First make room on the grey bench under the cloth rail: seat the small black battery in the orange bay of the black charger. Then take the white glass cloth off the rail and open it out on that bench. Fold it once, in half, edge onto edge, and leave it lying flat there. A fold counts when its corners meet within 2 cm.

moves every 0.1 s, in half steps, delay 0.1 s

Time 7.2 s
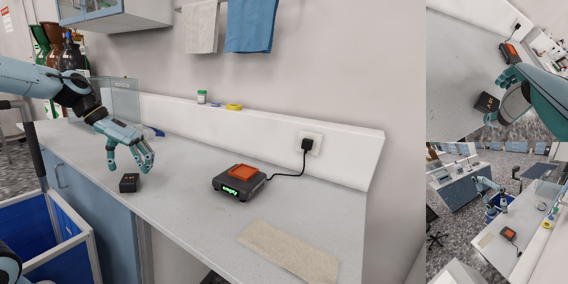C519 R439573393500600500599500515082t518506648i525605649m505606649r485606645l468606630e359496290

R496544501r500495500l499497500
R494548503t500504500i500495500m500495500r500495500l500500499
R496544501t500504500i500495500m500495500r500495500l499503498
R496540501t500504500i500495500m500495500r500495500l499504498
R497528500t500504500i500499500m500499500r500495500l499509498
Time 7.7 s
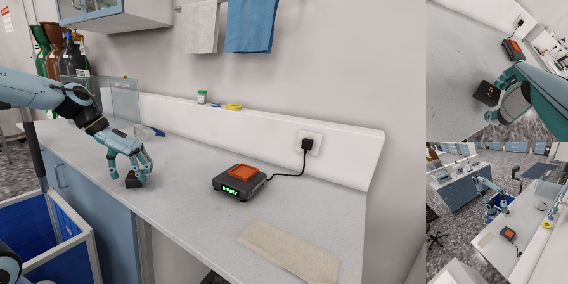C519 R438582393500600500599500515068t518512648i525598649m505598649r485599645l468599632e360496291

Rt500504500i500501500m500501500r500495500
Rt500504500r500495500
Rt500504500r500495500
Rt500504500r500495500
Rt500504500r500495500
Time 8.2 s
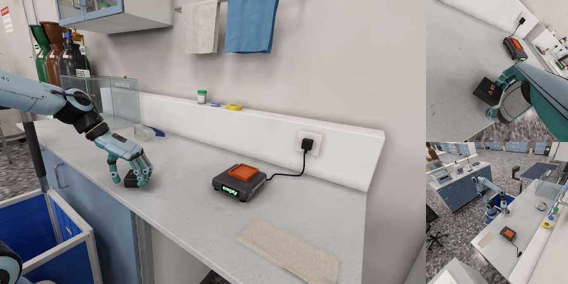C519 R438584393500600500599500515063t518518648i525599649m505598649r485591645l468605630e361496292

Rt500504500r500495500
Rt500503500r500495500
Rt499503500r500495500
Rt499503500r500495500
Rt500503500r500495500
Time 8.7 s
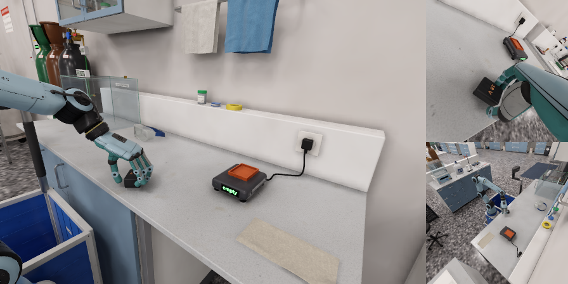C519 R438584393500600500599500515058t518523648i525599649m505598649r485583645l468605630e361496292

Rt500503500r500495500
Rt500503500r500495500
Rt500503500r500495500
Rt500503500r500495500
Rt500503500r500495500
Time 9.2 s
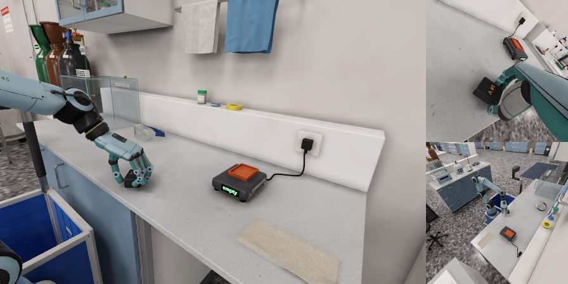C519 R438584393500600500599500515053t518527648i525599649m505598649r485575645l468606630e361496292

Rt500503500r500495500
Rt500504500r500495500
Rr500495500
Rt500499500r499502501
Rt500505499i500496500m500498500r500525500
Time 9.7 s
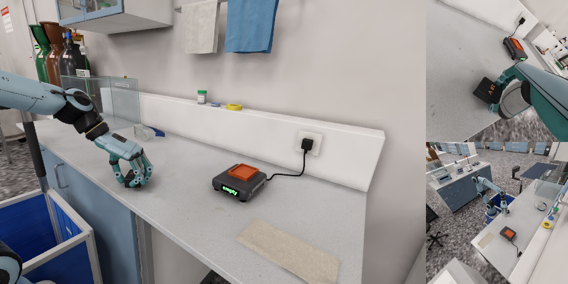C519 R438584393500600500599500515049t518531648i525599649m505598649r486568645l467605630e361496292

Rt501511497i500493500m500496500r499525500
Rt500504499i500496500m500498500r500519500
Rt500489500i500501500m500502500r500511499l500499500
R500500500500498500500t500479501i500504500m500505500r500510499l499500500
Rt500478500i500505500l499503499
